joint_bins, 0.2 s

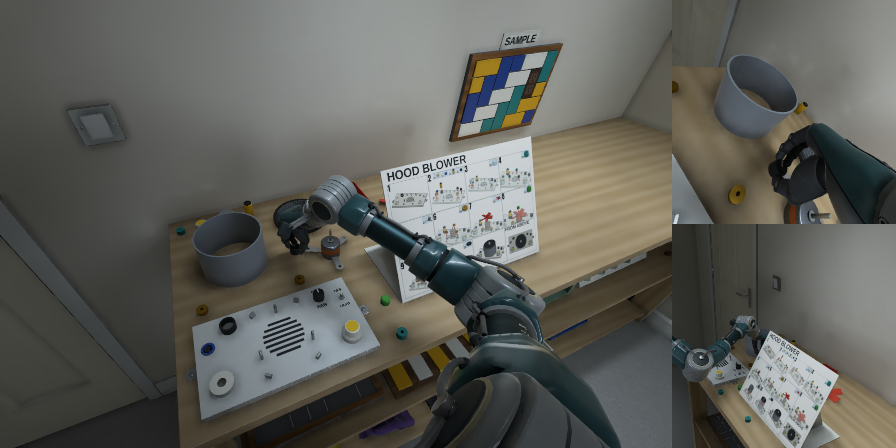R joints 17 56 -9 95 50 -64 11, 567 -401 953, 6 -1 -100, 100 -2 6, 19, tips 15 31 124, 24 65 125, 6 63 124, -10 41 57, -22 41 52. Torso joints 761. Base. Head -46 40. Camera 112 -67 1492, 53 -55 -65, -72 -69 0

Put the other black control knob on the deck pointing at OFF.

102 136 144 157 108 117 172 10 128 130 127 128 127 128 128 127 127 128 129 128 128 128 128 128 128 128 128 128 128
